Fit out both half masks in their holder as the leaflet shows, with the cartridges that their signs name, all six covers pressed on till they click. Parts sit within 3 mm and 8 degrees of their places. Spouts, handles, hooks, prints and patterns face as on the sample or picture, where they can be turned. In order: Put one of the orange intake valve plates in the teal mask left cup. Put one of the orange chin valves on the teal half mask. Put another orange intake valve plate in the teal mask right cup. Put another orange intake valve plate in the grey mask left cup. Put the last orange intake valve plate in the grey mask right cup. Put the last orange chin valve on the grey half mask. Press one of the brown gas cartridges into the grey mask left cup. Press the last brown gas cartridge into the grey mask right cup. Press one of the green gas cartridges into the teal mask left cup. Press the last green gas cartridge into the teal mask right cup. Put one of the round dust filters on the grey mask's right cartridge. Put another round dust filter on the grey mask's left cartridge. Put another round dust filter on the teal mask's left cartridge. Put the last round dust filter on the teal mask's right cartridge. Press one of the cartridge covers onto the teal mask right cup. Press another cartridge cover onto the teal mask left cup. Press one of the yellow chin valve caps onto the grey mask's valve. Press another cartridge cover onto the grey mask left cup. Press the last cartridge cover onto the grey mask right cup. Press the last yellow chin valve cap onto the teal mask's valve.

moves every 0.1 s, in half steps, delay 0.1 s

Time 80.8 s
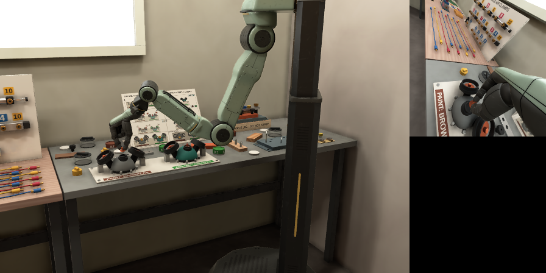C516 R415615619500600500406500535000t519542648i522567650m508554576r487551567e517604628

R500506500
R499514502
R499518502
R502518501
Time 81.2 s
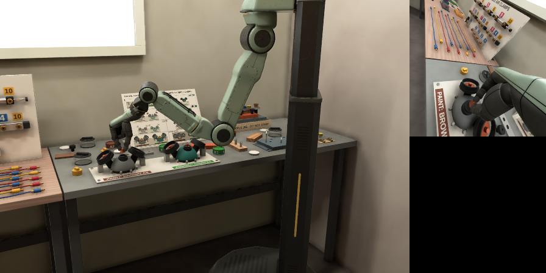C516 R415617619500600500406500535000t519542648i522567650m508554576r487551567e517604628

R502516501
R500512500
R500508497
R501506498
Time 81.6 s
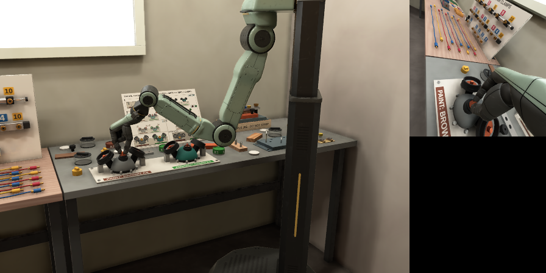C516 R415620619500600500406500535000t519542648i522566650m508554576r487551567e519605628

R500506500
hold
hold
Rt501506498i501495498
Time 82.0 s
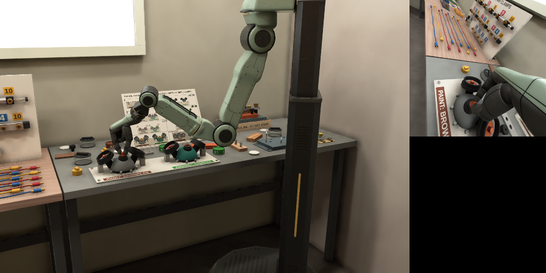C516 R415621619499600500406499535000t519542648i522566650m508554576r487551567e519605628

R500504500t500502499i500498499
Rt500499500i500501500
R500502500
Rt500499500i500501500
R502500501t500499500i500501500
R502494501t500497500i499503500
R500486500t500501500i499500500m499498514r500497513
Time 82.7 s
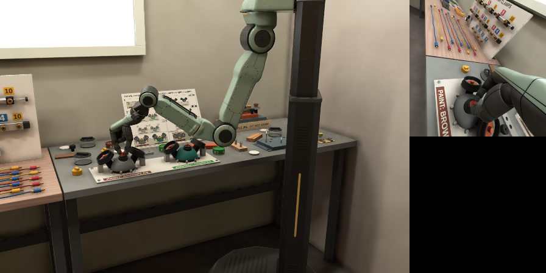C516 R415621619500600500406500535002t519540648i522568650m508554576r487551567e519605628

R500482500t500505500i500499500
R500482500i500499500
R500486500t500505500m500501503
Rt500504500
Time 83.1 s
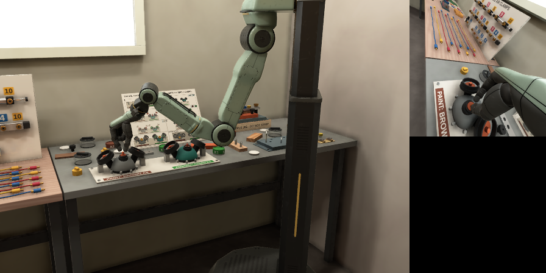C516 R415617619500600500406500535000t519543648i522568650m508552589r487548579e518604628

R500502500t500504500
R500506500t500504500
R500512500t500501500i500498500
R500516500t501504498i501493498m500500499r500500499
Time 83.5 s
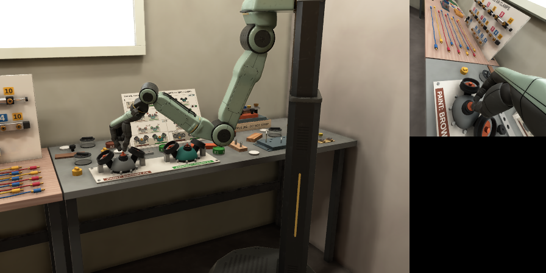C516 R415618619500600500406500535000t519548649i522568650m508552590r487548580e518604628

R500516500t501508497i502488496m500500496r500500496
R500520500t501510497i502488496
R500522500t500505499i501494498m500500496r500500496
R500520500t501504499i501496499m500500496r500500497
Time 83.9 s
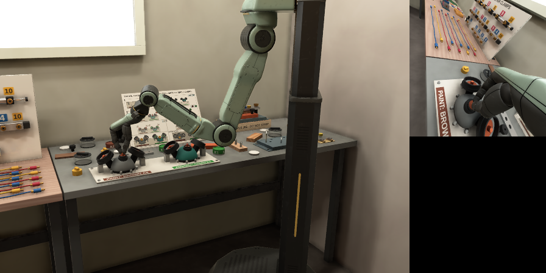C516 R415620619499600500406499535000t519550648i522564650m508553586r487548576e519605628

R502520501m500500496r500501497
hold
hold
R500508500
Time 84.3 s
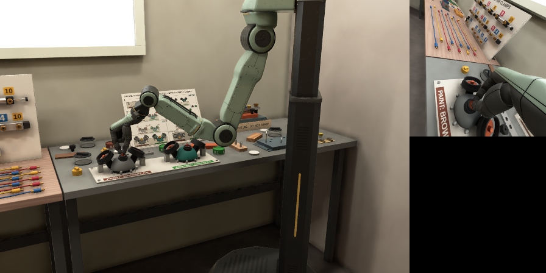C516 R415620619499600500406499535000t519551647i522566650m508553582r487549573e519605628

R500500500
R500490500
R503482500
R501476498t500504499i500494498
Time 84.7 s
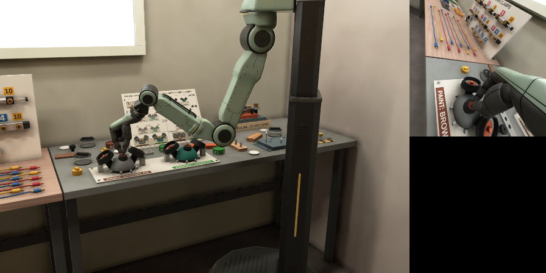C516 R415619619500600500406500535000t520550648i523565650m508553582r487549573e519605628

R500476500t501505498m500500499r500501499
R499478502t501507498i501493497m500501498r500501498
R499486502t501508497i502492497m500501497r500501497
R500496500i502491497m500500497r500501497
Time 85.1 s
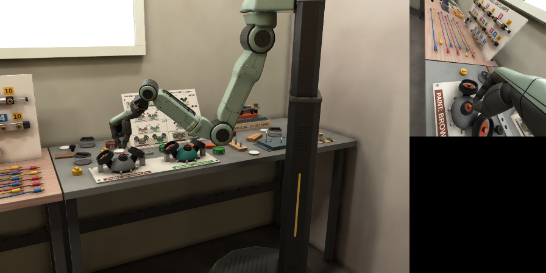C516 R415614619500600500406500535000t520550648i522564650m508553580r487550571e516604628

Rm500500497r500501497
R500498500t501507498i501492497m500501497 B500500500
R500494500t500501500i500499500
R501492498t500500499m500500502r500499502
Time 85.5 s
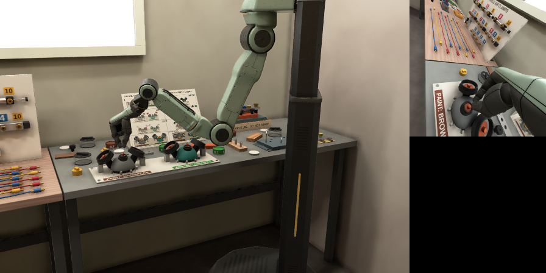C516 R416613619500600500406500535000t520550648i523564650m508554577r487551568e516603628

Rt500501499m500499504r500499503
R500498500i500498499m500499504r500499504
Rt500502500m500499503
hold
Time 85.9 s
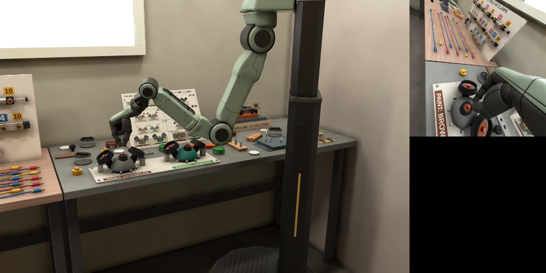C516 R416612619500600500406500535000t519548648i523564650m508553580r487550571e515603627

Ri500499500
Rt500492502i499511503m500499508
Rt500477504i499530504m499501530r500499502
Rt500458503i503541502m499535559r500499505
Rt501456500i508545497m500565557r500499506
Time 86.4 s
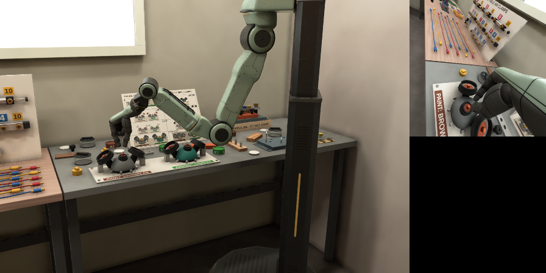C516 R416612619500600500406500535005t519540650i522578653m508550593r487550573e515603627

Rt501464497i507529496m501561534r500499505
Rt500478496i506518496m502536508
Rt499488497m501518500
hold
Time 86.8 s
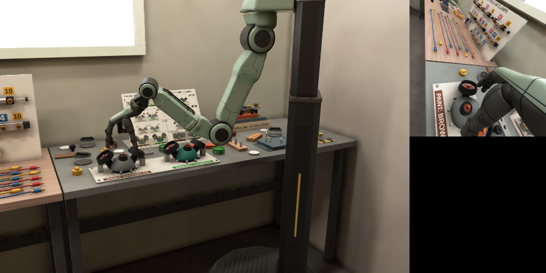C516 R416612619500600500406500535107t520493649i529622650m508615650r487548579e515603627

hold
R495492509t500502501i500496501m500496500
R490486523t500506501i500492501m500491500
R482486546500502500500t500510501i500490500m500489500
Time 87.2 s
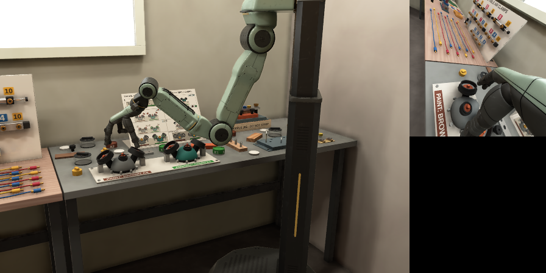C516 R415612620500600500406500535115t519488648i531624650m508624650r487548579e515603628

R474490569498504499500t500511501i500490500m500489500
R468492587498508499500t500508500i500490500m500489500
R464494599500512500500t500506500i500490500m500495500
R461498602502516501500t500503498i500496500m500495500
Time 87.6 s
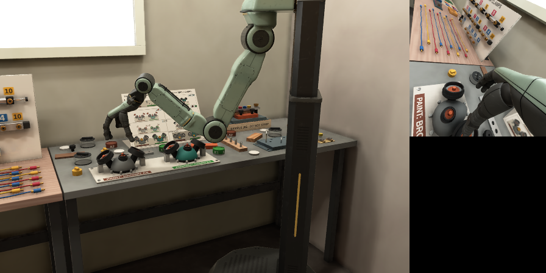C516 R410609634501600499408501538091t519500650i531610650m508609650r487548579e509601632

R460500603502518501500t500502498i500497500m500497500
R461502602502516501500m500497500
R461504602502516501500t500505500
R461510602502518501500t500503500m500498500
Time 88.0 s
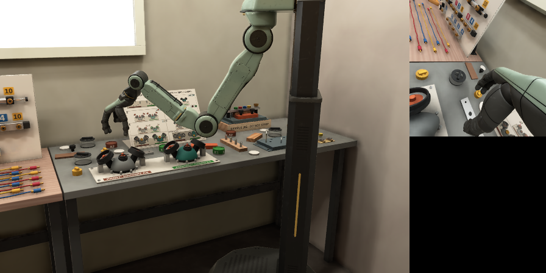C516 R401609657501600499413501549081t520504649i531605650m508605650r487548579e502597640

R461516602502518501500t500507501i500497500m500496500r500500498
R461524599500516503500t500502500i500499500m500499500r500500501
R462530597500516503500m500501500r500500501
R465538594502516501500i500501500
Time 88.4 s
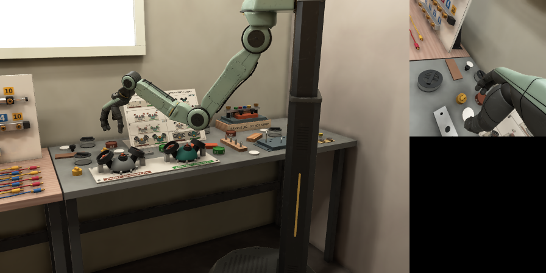C516 R392613680501600499420501560073t520510649i531602650m508602650r487548578e495592649

R466546590502514501500
R469550575502508501500
R477550558502504501500
R486542535
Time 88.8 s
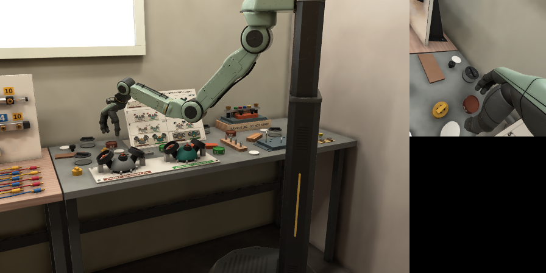C516 R385622700501600498426502567075t520509649i531603650m508603650r487548580e489585657

R493530515503502502500
R498516503
hold
hold
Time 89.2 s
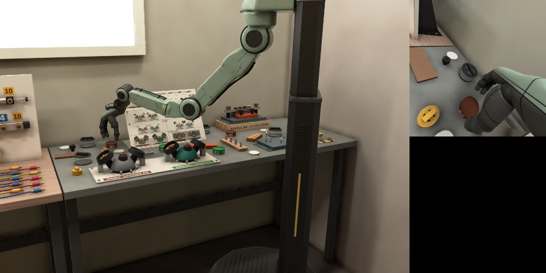C516 R383629705501600499427501568076t520509649i531603650m508603650r487548580e488584659

R498500499
R498502499
R498510499
R500518500
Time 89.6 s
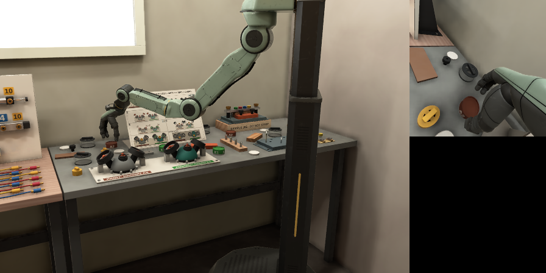C516 R383630705500600500427500568076t520509649i531603650m508603650r487548580e488584659

R500526500499500502500
R500528500t500502500i500499500m500498500
R501522498t500506500i500496500m500495500
R501514498t500509500i500492500m500492500
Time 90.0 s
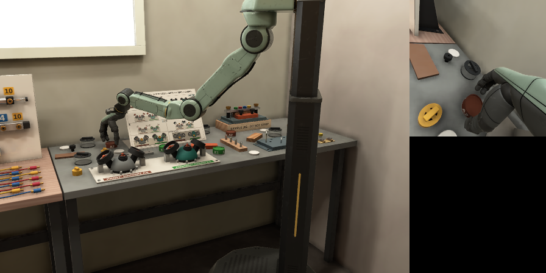C516 R383635705500600499427500568075t520509649i531603650m508603650r487548580e489584659

Rt500511500i500490500m500490500
R500502500t500511500i500489500m500489500
Rt500505500i500494500m500498500
Rt500501500i500500499m500500499r500500499
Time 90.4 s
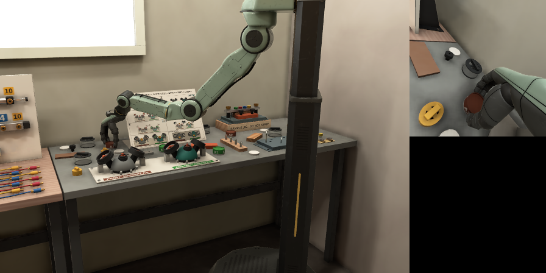C516 R383637705500600499427500568053t520520649i531592650m508592650r487548580e489585659

Rt500508499i499498499m500497499r500500497
Rt501514498i499495499m500493498r500500496
Rr500500496
R500498500t501515497i500491499m500490498r500500496
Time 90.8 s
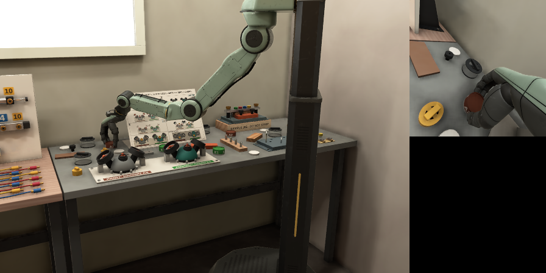C516 R383637705500600499427500568051t520522649i530592650m508592649r487548576e489585659

R500494500r500500497
R500488500t500515497i499491499r500500497
R500476500r500501497
R500468500
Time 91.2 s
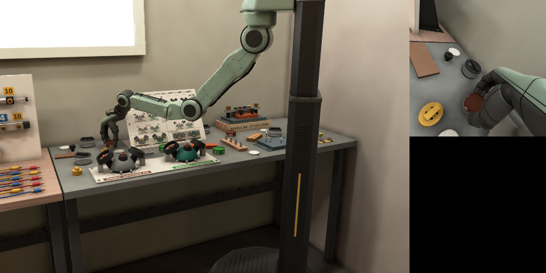C516 R383635705500600499427500568050t520521648i531590650m508591649r487548572e489585659

R500466500r500501497
R500470500
R500482500
R500494500r500502498
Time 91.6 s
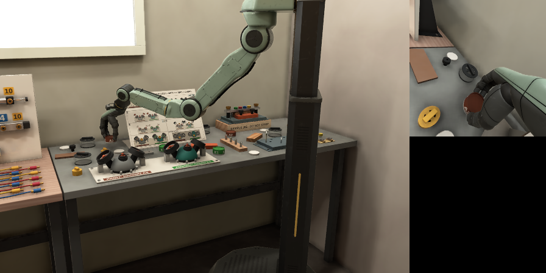C516 R383628705499600499427500568050t520521648i531590650m508591649r487550569e488584659

hold
hold
R501488493
R502478481500498500500
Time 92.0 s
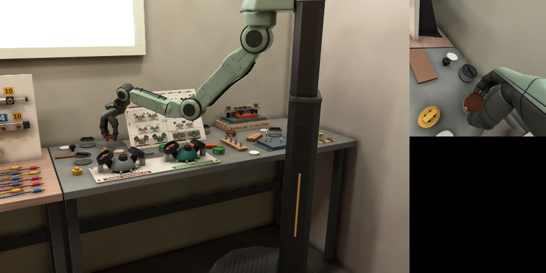C516 R383628705500600499427500568050t520521648i531590650m508591649r487552567e488584659

R501468460501496498500
R504460440502492494500
R503458424503482490500
R504460414503476487500
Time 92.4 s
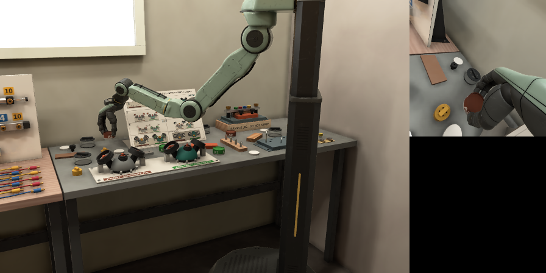C516 R383620694502600501423501564050t520521648i531590650m508591649r487552567e488585655

R502466413501472483500
R501472414500470480500
R501476414500468480500
R502480413499470482500
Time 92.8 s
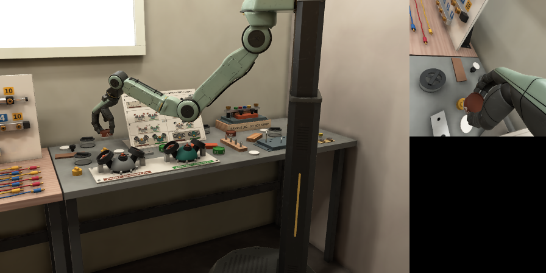C516 R384613675514599504412511546050t520521648i531590650m508591649r487552567e485583649

R503486411498470480500
R502490410496470479500
R500494412496470479500
R502496413495472481500
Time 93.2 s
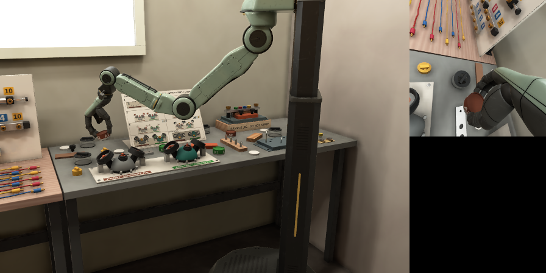C516 R386611658526596507407523527050t520521648i531590650m508591649r487552567e480579642

R503500411493472479500
R503500411492472481500
R503500408492474481500
R504500404492478484500
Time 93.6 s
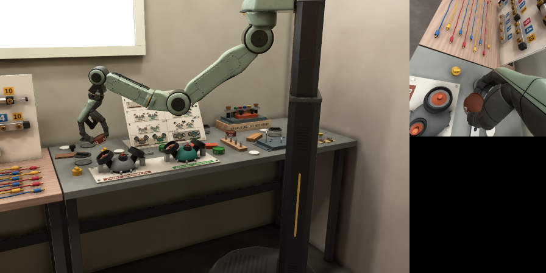C516 R387610636540591511408540503050t520521648i531590650m508591649r487552567e474573635

R507502409494484488500
R510508422495490494500
R511514447497496498500
R511514473
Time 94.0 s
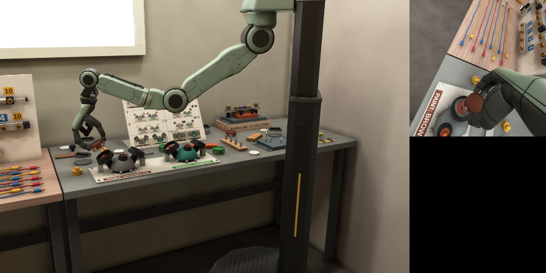C516 R389612617546588513412547491050t520521648i531590650m508591649r487552567e471568627

R507510491
hold
hold
hold
R502504501
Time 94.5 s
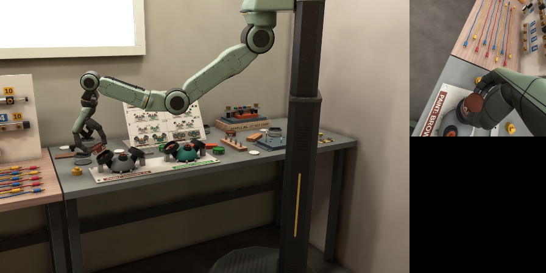C516 R390614615546588512412547491050t520521648i531590650m508591649r487552567e472570625

R505510504
R506514505
R508514506
R508514506
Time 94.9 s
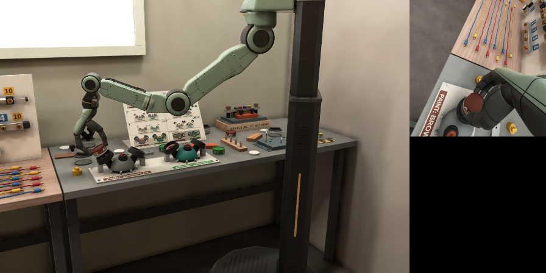C516 R391615615546588512412547491050t520521648i531590650m508591649r487552567e473571626

R507514508503500500500
R508512503507498501500
R508514499512494501500
R510518497512494501500
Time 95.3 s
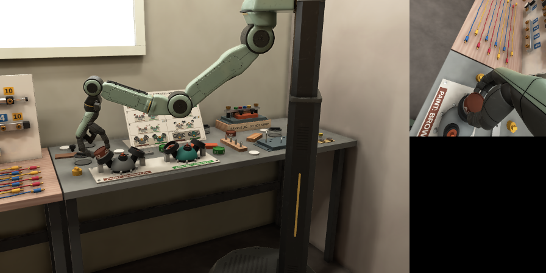C516 R392619617545588516412547492050t520521648i531590650m508591649r487552567e475573626

R511518499508494499500
R509518502
R509516505t502517498
R509516505501500498500
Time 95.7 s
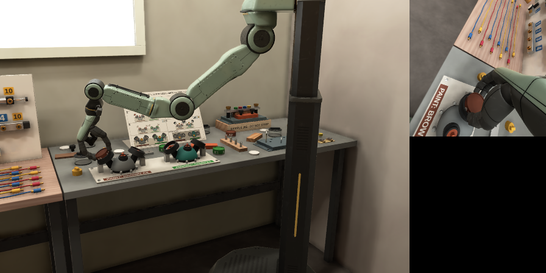C516 R394621616544587522412547491050t520520648i531590650m508590649r487552567e477575624

hold
hold
R506508502t501509499i500497500m500496500
R502502501t500500499i500500501m500499500
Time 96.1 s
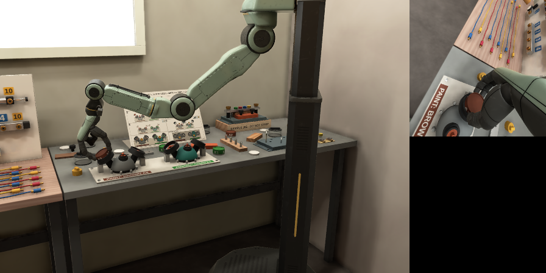C516 R394621616543587523412546491050t520520648i531589650m508590649r487552567e477576624

R500500500t500499500i500501500m500501500
R500498500
R500496500t500500501i500501499m500501500
R497492498t500499500i500501500m500501500
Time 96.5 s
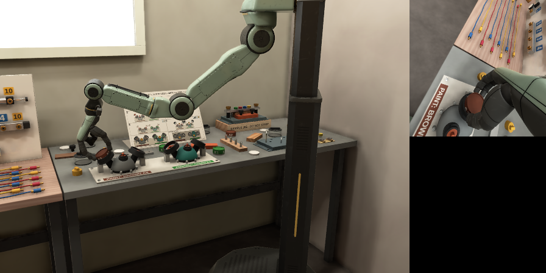C516 R394621617545587522412548491054t520518648i531591650m508592649r487552567e476575624

R492484497t500495500i500505500m500505500r500500501
R487474500t500499500i500503500m500503500r500499503
R485464513t500497500i500505500m500505500r500498505
R486456535t500495500i500506500m500506501r500499506
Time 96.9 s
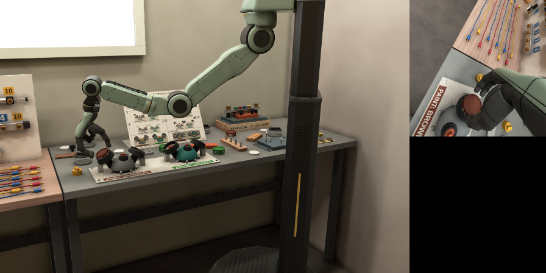C516 R392617617545587523412548491060t520516649i531595650m508595649r487551569e475573623

R495458565500502503500t500493500i500508500m500508501r500499507
R510466589499502504500r500499506
R524474600498502506500r500499505
R533480601499502507500
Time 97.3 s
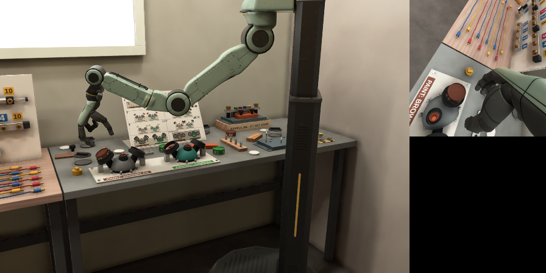C516 R392608632542588522411545492075t520509649i531603650m508603650r487549577e473572630

R539486599501504508500
R548488595503504510500
R556490591501504511500
R561492588500504513500
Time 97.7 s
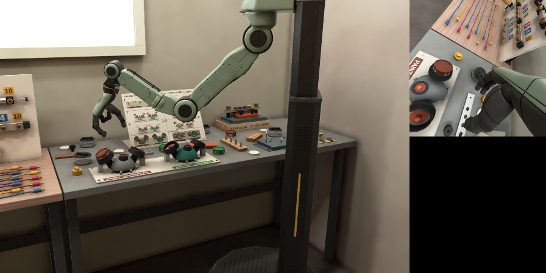C516 R401605654535591521407537494076t520509649i531603650m508604650r487549579e481581641

R568494586500506513500
R571494581501506511500
R574496578501506511500
R579496574501504511500
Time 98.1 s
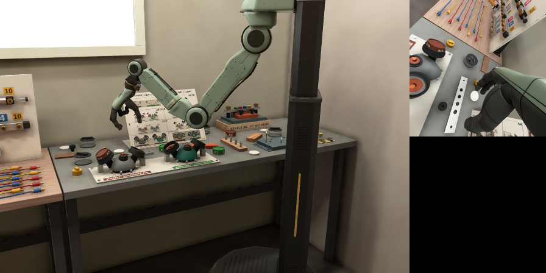C516 R416603672526595519404527498076t520509649i531603650m508604650r487549579e494591649

R583498572501506511500
R584500571500506510500
R585500566500506510500
R586502565501506508500
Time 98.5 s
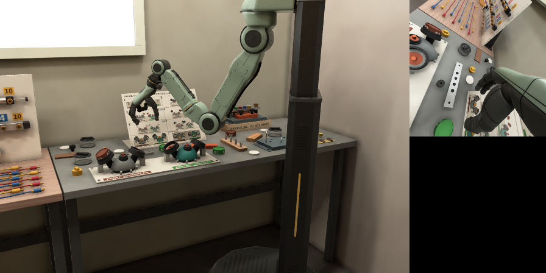C516 R434603689517597519401517502076t520509649i531603650m508604650r487549579e509599655

R588504563499506507500
R588504563499506507500
R590504563498506506500
R590506560499506504500
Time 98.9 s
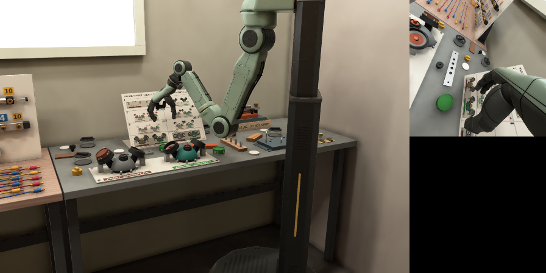C516 R454604703510598518401509506076t520509649i531603650m508604650r487549579e524604657

R590508560498508503500
R589508559498508503500
R589510559496506502500
R590510560495506504500
